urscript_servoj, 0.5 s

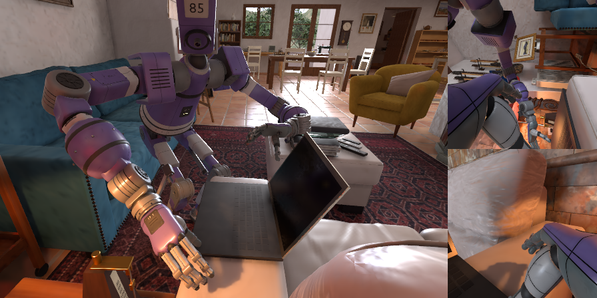R joints -40 114 47 88 143 12 -2, 685 -353 220, 43 47 -77, 89 -38 27, 95, tips 16 -9 124, 21 101 126, 4 101 125, -12 102 121. L joints 76 49 -45 105 138 -56 -131, 498 35 286, 40 -80 -45, 67 59 -45, 96, tips 15 12 123, 21 -106 124, 4 -106 125, -12 -106 121. Torso joints 155. Camera 981 -541 624, -70 58 -41, 63 77 1
servoj([-0.6943, 1.9924, 0.8273, 1.5378, 2.4918, 0.2064, -0.0317]) # right
rq_move(3) # right
set_thumb([0.016, -0.009, 0.124]) # right
set_index([0.021, 0.101, 0.126]) # right
set_middle([0.004, 0.101, 0.125]) # right
set_ring([-0.012, 0.102, 0.121]) # right
servoj([1.3294, 0.8618, -0.7769, 1.8336, 2.4017, -0.9747, -2.2854]) # left
rq_move(0) # left
set_thumb([0.015, 0.012, 0.123]) # left
set_index([0.021, -0.106, 0.124]) # left
set_middle([0.004, -0.106, 0.125]) # left
set_ring([-0.012, -0.106, 0.121]) # left
set_torso([0.155])

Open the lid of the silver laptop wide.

servoj([-0.6584, 1.9905, 0.7922, 1.5598, 2.5139, 0.2241, -0.0520]) # right
rq_move(16) # right
set_thumb([0.011, -0.003, 0.124]) # right
set_ring([-0.012, 0.101, 0.121]) # right
servoj([1.2257, 1.0553, -0.6501, 2.0763, 2.4900, -0.9218, -2.2338]) # left
set_middle([0.004, -0.107, 0.125]) # left
set_ring([-0.012, -0.107, 0.121]) # left
